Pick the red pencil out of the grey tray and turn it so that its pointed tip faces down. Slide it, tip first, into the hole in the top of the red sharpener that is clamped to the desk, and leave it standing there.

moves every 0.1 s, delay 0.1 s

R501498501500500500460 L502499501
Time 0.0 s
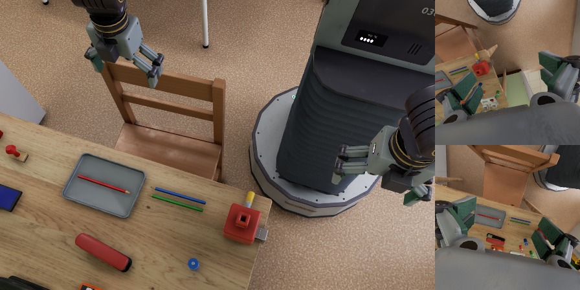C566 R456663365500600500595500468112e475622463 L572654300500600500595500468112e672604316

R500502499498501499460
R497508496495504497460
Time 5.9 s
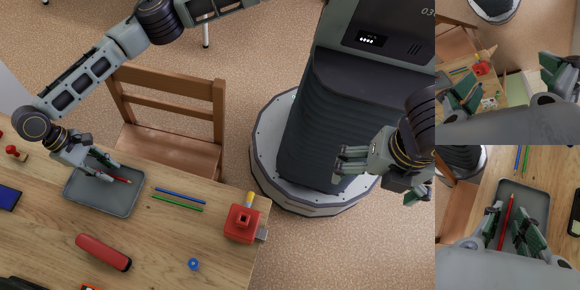C566 R428735335555581480467499406028e468679418 L572654300500600500595500468112e672604316

R502504501
R502504501
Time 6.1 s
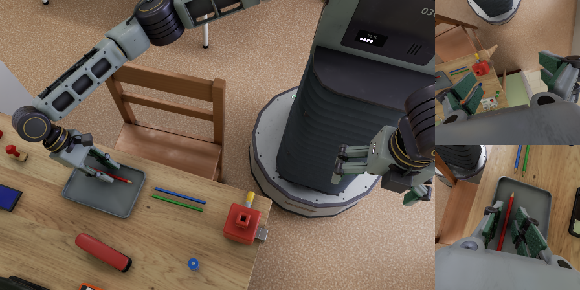C566 R428737335555581480467499406028e468680417 L572654300500600500595500468112e672604316

R502498501
hold
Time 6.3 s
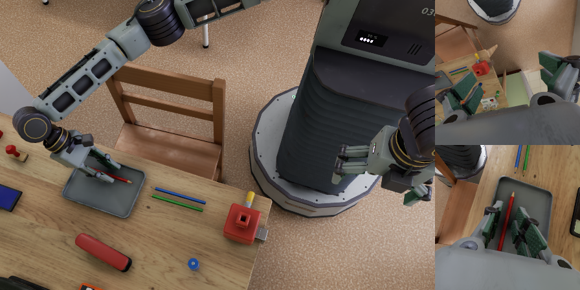C566 R428737335555581480467499406028e468680417 L572654300500600500595500468112e672604316

hold
hold
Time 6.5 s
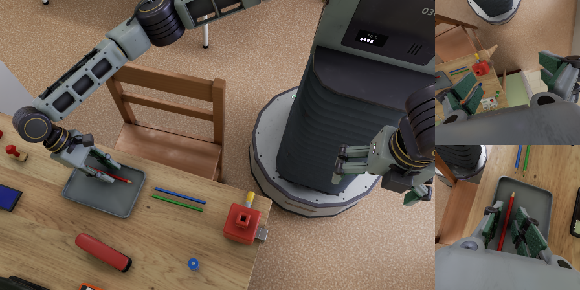C566 R428737335555581480467500406028e468680417 L572654300500600500595500468112e672604316

hold
hold
hold
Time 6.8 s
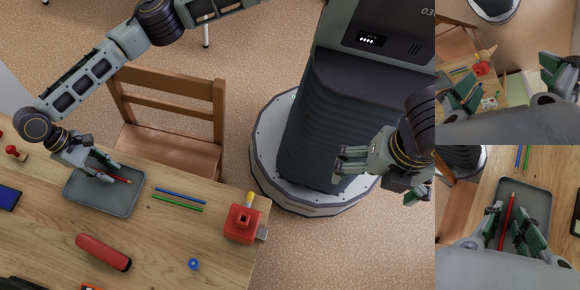C566 R428737335555581480467499406028e468680417 L572654300500600500595500468112e672604316

R501497501500500500472
hold
hold
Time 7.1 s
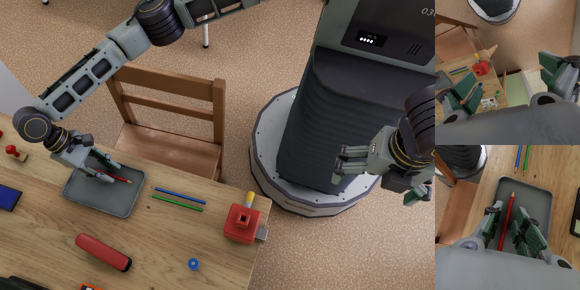C566 R428736335555581480467500406020e468680417 L572654300500600500595500468112e672604316

hold
hold
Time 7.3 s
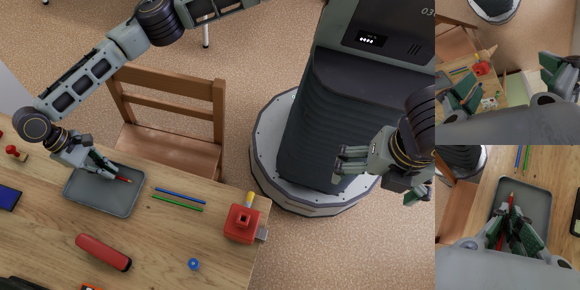C566 R428736335555581480467500406008e468680417 L572654300500600500595500468112e672604316

hold
R504490500
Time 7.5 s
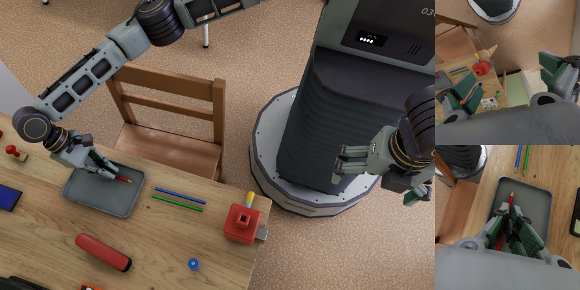C566 R428736335555581480467500406007e468680417 L572654300500600500595500468112e672604316

R506482500
R511471500496495502500
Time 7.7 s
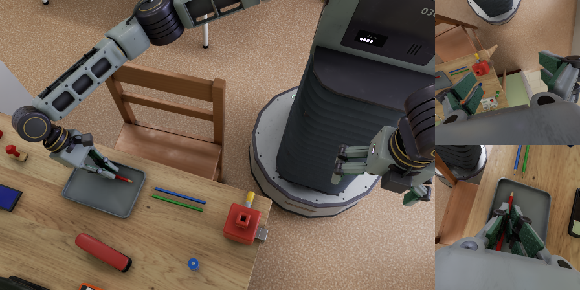C566 R428734335555581480467499406007e468680418 L572654300500600500595500468112e672604316

R517463499491489503500
R524459498482478506500
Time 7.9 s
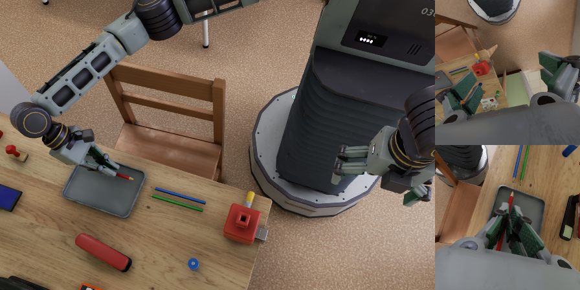C566 R432726334554581480474493404007e466677423 L572654300500600500595500468112e672604316

R531459499474468508500
R536462498471464510500
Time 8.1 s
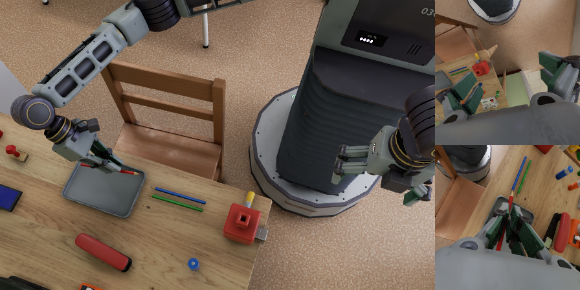C566 R438718334554581477498474403007e465675429 L572654300500600500595500468112e672604316

R539464495470463511500
R543467492470463511500e498488516
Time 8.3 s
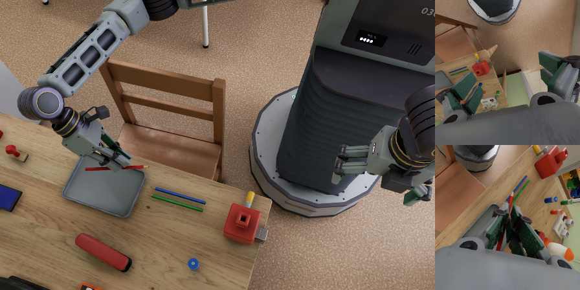C566 R446710332554580475526456414007e465672435 L572654300500600500595500468112e672604316

R546469490470464511500e499490514
R548471487469464512500e500495509
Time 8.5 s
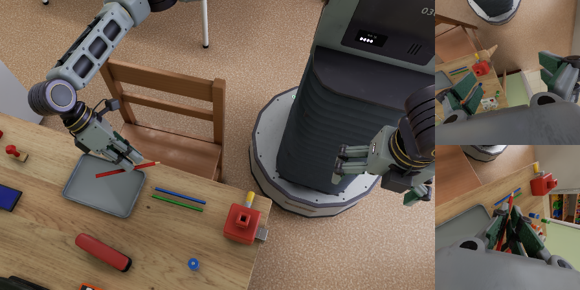C566 R455704330554579472550443435007e465669439 L572654300500600500595500468112e672604316

R550474485469464513500e500500502
R552477482469464513500
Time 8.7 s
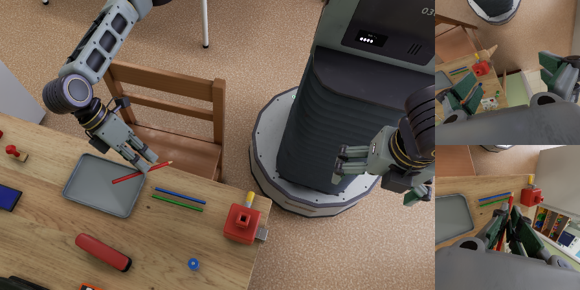C566 R465699327554578469570438465007e465668440 L572654300500600500595500468112e672604316

R554481480468465514500
R552485478468466514500
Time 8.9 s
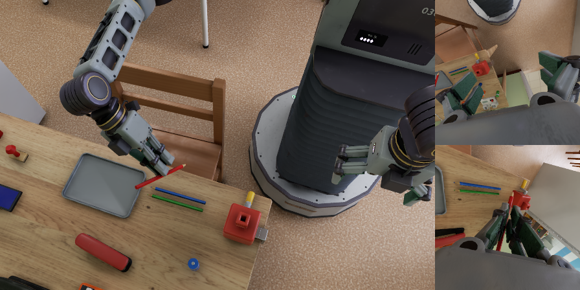C566 R477695322555576466581441498007e465669440 L572654300500600500595500468112e672604316

R551488477468466515500
R550492475468467516500
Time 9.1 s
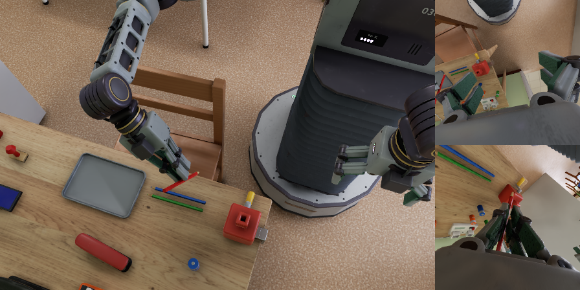C566 R485693319555575463583450524007e465671439 L572654300500600500595500468112e672604316

R547495476468469516500
R542498478471473514500
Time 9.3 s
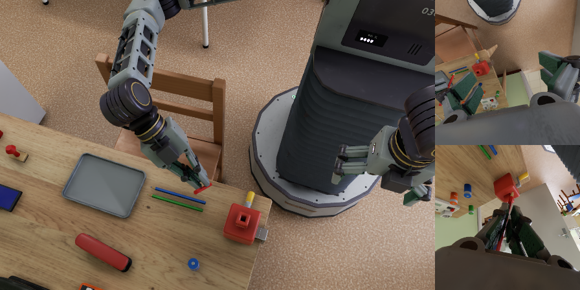C566 R495692313556572460579469553007e466676435 L572654300500600500595500468112e672604316

R538501480476478512500e507520481
R533503484483485509500e506515483
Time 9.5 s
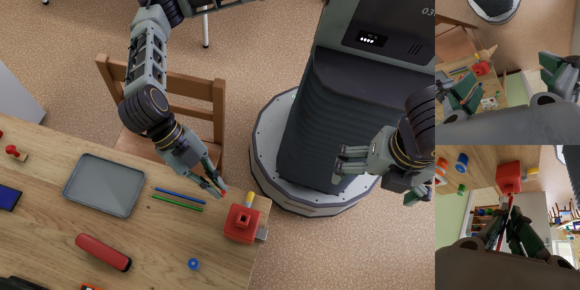C566 R503692308557570456569489572007e468682431 L572654300500600500595500468112e672604316

R527504488490491505500
R519503492495496502500
